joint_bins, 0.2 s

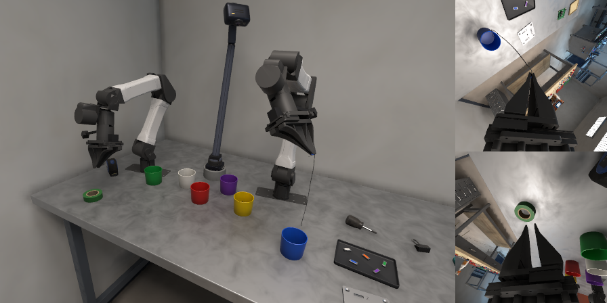R joints -20 -29 132 61 76 -100, 268 -376 103, 34 13 -93, -93 16 -32, 13. L joints 14 -9 81 83 124 -34, 327 351 301, 48 45 -75, 47 59 66, 3. Camera 919 284 507, -90 -23 -37, -27 96 6

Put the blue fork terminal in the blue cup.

128 128 128 128 128 128 45 130 131 128 124 128 128 0
